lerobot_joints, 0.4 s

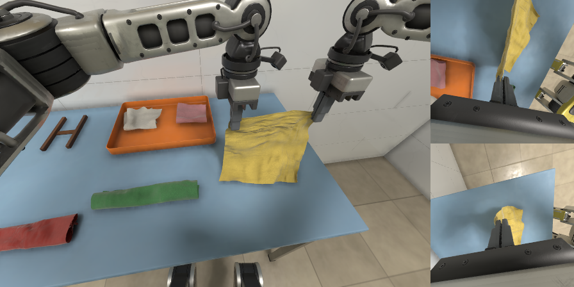R joints 113 50 -111 97 -74 89 -56, 448 -259 173, -7 -1 -100, -99 -15 7, 2. L joints 95 5 -86 81 -82 96 -4, 418 -47 174, -7 -1 -100, -99 -15 7, 2. Torso joints 352. Base. Head 0 49. Camera 118 0 443, 66 0 -75, 0 -100 0
{"right_j1.pos": 112.9, "right_j2.pos": 50.3, "right_j3.pos": -110.9, "right_j4.pos": 96.8, "right_j5.pos": -73.7, "right_j6.pos": 89.0, "right_j7.pos": -55.5, "right_grip.pos": 2, "left_j1.pos": 95.1, "left_j2.pos": 5.0, "left_j3.pos": -85.7, "left_j4.pos": 81.4, "left_j5.pos": -81.8, "left_j6.pos": 95.9, "left_j7.pos": -4.2, "left_grip.pos": 2, "t1.pos": 352.4, "forward.pos": 0.0, "left.pos": 0.0, "turn_left.pos": 0.0, "pan.pos": 0.0, "tilt.pos": 48.7}

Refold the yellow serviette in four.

{"right_j1.pos": 106.8, "right_j2.pos": 43.7, "right_j3.pos": -111.0, "right_j4.pos": 84.8, "right_j5.pos": -75.2, "right_j6.pos": 85.9, "right_j7.pos": -60.9, "right_grip.pos": 3, "left_j1.pos": 92.2, "left_j2.pos": 2.4, "left_j3.pos": -88.2, "left_j4.pos": 70.0, "left_j5.pos": -85.1, "left_j6.pos": 93.6, "left_j7.pos": -13.5, "left_grip.pos": 2, "t1.pos": 352.3, "forward.pos": -0.1, "left.pos": 0.0, "turn_left.pos": 0.0, "pan.pos": -0.1, "tilt.pos": 48.7}
